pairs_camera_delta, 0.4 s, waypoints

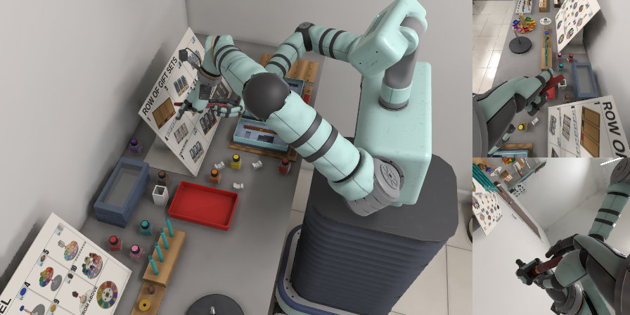R -60 -142 1156, -94 0 -35, 29 56 -78, 34, tips 12 16 104, 20 63 105, 5 62 105. L -142 -140 1178, -58 16 80, -11 -99 12, 0, tips 55 -80 67, 19 -38 47, 4 -37 45. Base. Camera 1142, 0 -61 -79

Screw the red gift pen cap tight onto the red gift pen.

R: position x=+0 y=+0 z=-1 rotation rx=+0.0 ry=+0.0 rz=+0.0 grip=-8 thumb thumb_x=+0 thumb_y=+5 thumb_z=+0 index index_x=+0 index_y=-5 index_z=+0 middle middle_x=+0 middle_y=-4 middle_z=+0 | L: rotation rx=+0.0 ry=+0.1 rz=+0.0 thumb thumb_x=-1 thumb_y=-1 thumb_z=+0 index index_x=+0 index_y=-2 index_z=+0 middle middle_x=+0 middle_y=-3 middle_z=+0 | base forward=+0 left=+0 turn_left=+0.0
